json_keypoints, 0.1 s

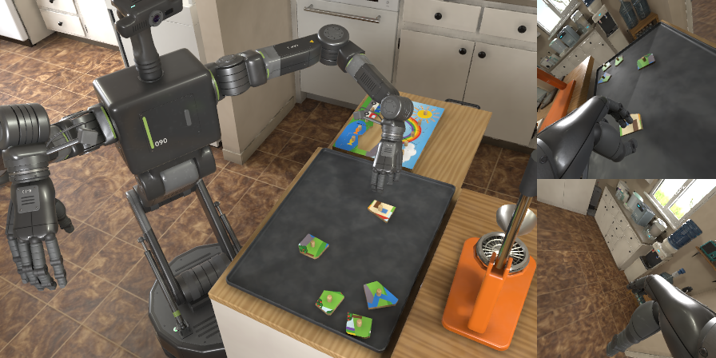R 530 -349 460, 0 0 -100, 92 -39 0, 96, tips 15 -12 123, 21 106 124, 4 106 125, -13 107 122, -28 104 102. L 410 466 71, -1 1 -100, -64 77 1, 27, tips 15 -26 124, 24 -67 125, 6 -68 125, -10 -41 66, -21 -39 60. Base. Camera 1195 -278 1102, -66 32 -68, 51 86 -8
{"right": {"points": [530.5, -348.8, 580.1, 476.8, -326.4, 460.1, 583.7, -371.5, 460.0], "thumb": [14.9, -12.0, 123.1], "index": [21.1, 105.6, 124.2], "middle": [4.0, 106.3, 125.3], "ring": [-12.5, 106.7, 121.6], "little": [-28.1, 104.4, 102.2]}, "left": {"points": [411.4, 465.2, 190.8, 394.8, 484.0, 71.1, 425.1, 447.9, 70.5], "thumb": [15.2, -25.5, 124.0], "index": [24.2, -67.4, 125.4], "middle": [6.4, -68.0, 125.4], "ring": [-9.7, -40.7, 66.0], "little": [-21.5, -39.4, 59.5]}, "base": [0.0, 0.0, 0.000]}

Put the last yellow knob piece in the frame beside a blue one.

{"right": {"points": [531.5, -349.2, 579.4, 477.9, -326.8, 459.4, 584.8, -371.8, 459.4]}, "left": {"points": [447.0, 441.2, 183.0, 432.7, 460.8, 63.1, 460.5, 422.7, 62.8], "thumb": [15.1, -25.0, 124.0], "index": [24.2, -66.9, 125.4], "middle": [6.4, -67.6, 125.3], "ring": [-9.7, -40.8, 65.8], "little": [-21.1, -39.6, 59.0]}, "base": [0.1, 0.0, 0.000]}
